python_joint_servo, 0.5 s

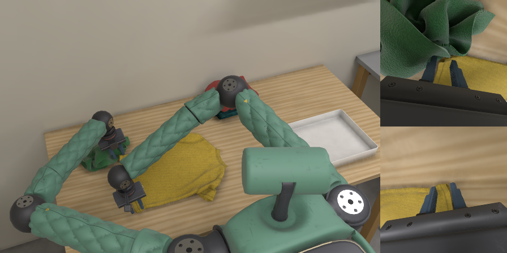R joints 104 -10 -112 97 103 -76 100, 537 302 33, 0 -20 -98, -3 98 -20, 30. L joints 84 51 -90 93 94 -78 -138, 840 299 39, 0 -19 -98, 2 -98 19, 30. Torso joints 588. Base. Camera -457 446 1389, 68 -25 -68, -36 -93 -1
right.servo_j([1.815, -0.174, -1.953, 1.701, 1.806, -1.318, 1.742])
right.gripper.move(0.030)
left.servo_j([1.466, 0.892, -1.577, 1.627, 1.634, -1.358, -2.401])
left.gripper.move(0.030)
torso.move(0.588)
base.move(0.000, 0.000, 0.000)

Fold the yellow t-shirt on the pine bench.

right.servo_j([1.857, -0.033, -1.853, 1.833, 1.779, -1.266, 1.506])
left.servo_j([1.574, 0.911, -1.605, 1.743, 1.588, -1.508, -2.050])
